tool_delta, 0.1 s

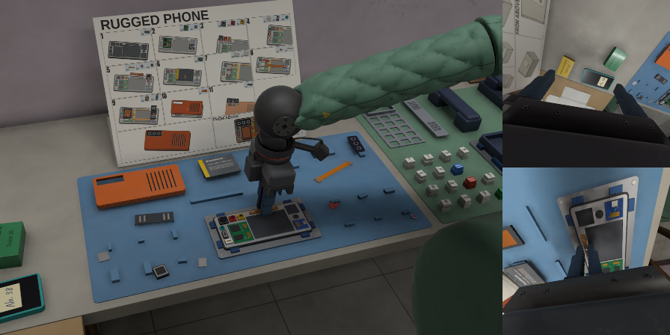R 55 720 760, -7 100 -2, 31 0 -95, 8. L -490 509 589, 0 100 0, 88 0 47, 110. Camera 1506, 3 64 77, 100 -4 0

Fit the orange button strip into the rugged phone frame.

R501500495500500500512 L500500500
